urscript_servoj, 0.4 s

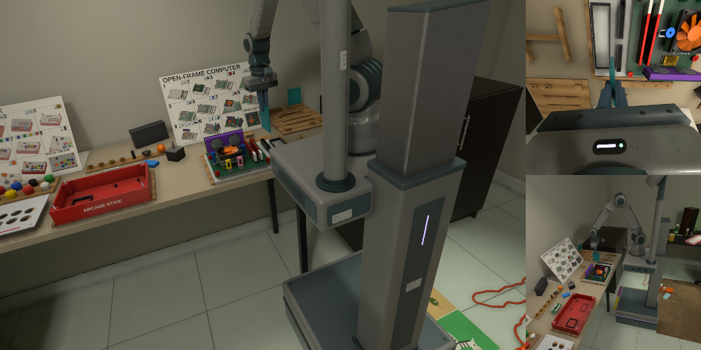R joints -29 22 -14 122 11 36 2, 455 140 162, 0 0 -100, -9 100 0, 6. Torso joints 538. Base. Camera -582 492 544, 81 -25 -52, -35 -93 -11
servoj([-0.4985, 0.3900, -0.2434, 2.1364, 0.1846, 0.6260, 0.0351])
rq_move(242)
set_torso([0.538])
set_base([0.000, 0.000, 0.0000])

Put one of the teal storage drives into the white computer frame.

servoj([-0.5612, 0.4352, -0.2537, 2.1926, 0.2524, 0.5350, 0.1368])
rq_move(255)
set_base([0.000, 0.000, -0.0001])
